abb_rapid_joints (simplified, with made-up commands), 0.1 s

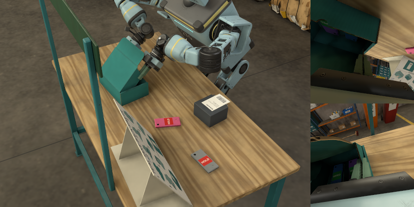R joints 146 23 -118 129 -143 86 124, 542 -87 124, 88 -2 -48, -7 -100 -7, 5. L joints 137 37 -103 130 45 -85 105, 540 127 122, 76 1 -65, -8 99 -7, 2. Torso joints 316. Base. Camera 1251 1407 1172, -40 -65 -64, -84 55 -3
T_ROB_R: MoveAbsJ [146.2,23.1,-117.7,129.3,-143.3,86.0,123.5], v10, fine, tool0;
T_ROB_R: g_MoveTo 4.5;
T_ROB_L: MoveAbsJ [136.7,36.7,-103.2,129.5,45.3,-84.6,104.8], v10, fine, tool0;
T_ROB_L: g_MoveTo 2.0;
Set_torso [316.4];
Set_base [0.0,0.0,0.0];

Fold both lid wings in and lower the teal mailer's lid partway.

T_ROB_R: MoveAbsJ [145.7,21.9,-120.0,130.2,-147.1,87.8,126.5], v100, fine, tool0;
T_ROB_R: g_MoveTo 13.5;
T_ROB_L: MoveAbsJ [135.6,36.6,-104.3,131.3,40.9,-85.7,107.3], v80, fine, tool0;
T_ROB_L: g_MoveTo 0.0;
